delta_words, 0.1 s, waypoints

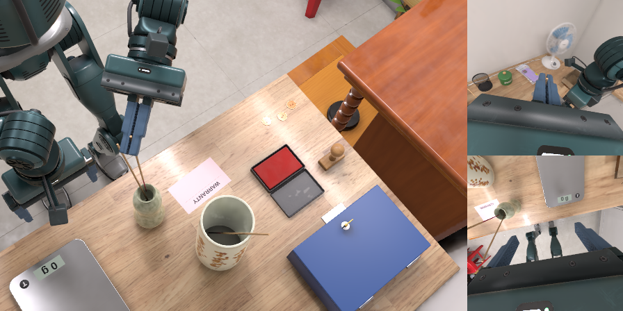R -205 844 293, 0 100 0, -79 0 -61, 110. L -78 687 313, -17 36 -92, -98 0 19, 2. Camera 1120, 9 91 40, 100 -10 0

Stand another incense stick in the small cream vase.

R right 0 L right 2 down 40 away 4 tipaway 0 close 2
